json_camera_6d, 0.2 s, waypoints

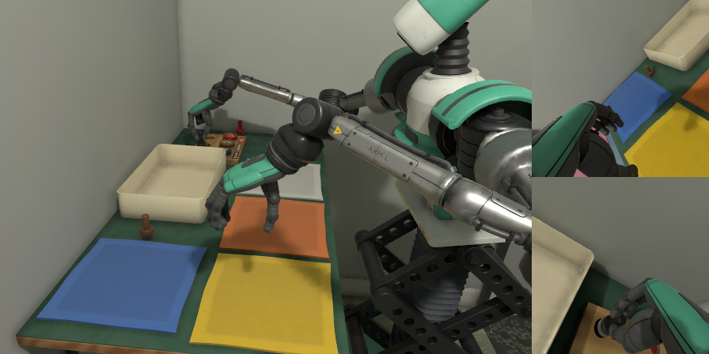R -220 -140 1352, -3 89 45, -96 -15 23, 7, tips 16 34 124, 24 55 126, 6 57 125, -10 42 56, -22 42 51. L -32 74 672, -5 90 43, 96 16 -22, 60, tips 15 -10 124, 21 -85 125, 4 -85 125, -12 -85 122, -27 -87 109. Base. Camera 557, 4 -90 -44
{"right": {"position": [-0.220, -0.140, 1.352], "rotation": [-0.273, 0.422, -0.865, -0.962, -0.150, 0.230], "gripper": 0.007, "thumb": [0.016, 0.034, 0.124], "index": [0.024, 0.055, 0.126], "middle": [0.006, 0.057, 0.125], "ring": [-0.010, 0.042, 0.056], "little": [-0.022, 0.042, 0.051]}, "left": {"position": [-0.032, 0.074, 0.672], "rotation": [0.267, -0.403, 0.876, 0.962, 0.163, -0.219], "gripper": 0.060, "thumb": [0.015, -0.010, 0.124], "index": [0.021, -0.085, 0.125], "middle": [0.004, -0.085, 0.125], "ring": [-0.012, -0.085, 0.122], "little": [-0.027, -0.087, 0.109]}, "base": [0.000, 0.000, 0.000]}

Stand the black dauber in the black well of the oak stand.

{"right": {"position": [-0.220, -0.135, 1.354], "rotation": [-0.273, 0.422, -0.865, -0.962, -0.150, 0.230], "gripper": 0.000, "thumb": [0.016, 0.047, 0.119], "index": [0.022, 0.048, 0.123], "middle": [0.006, 0.049, 0.121], "ring": [-0.011, 0.042, 0.056], "little": [-0.022, 0.042, 0.051]}, "left": {"position": [-0.032, 0.073, 0.672], "rotation": [0.267, -0.402, 0.876, 0.962, 0.163, -0.219], "gripper": 0.060, "thumb": [0.015, -0.009, 0.124], "index": [0.021, -0.085, 0.125], "middle": [0.004, -0.084, 0.125], "ring": [-0.012, -0.085, 0.122], "little": [-0.027, -0.087, 0.109]}, "base": [0.000, 0.000, 0.000]}
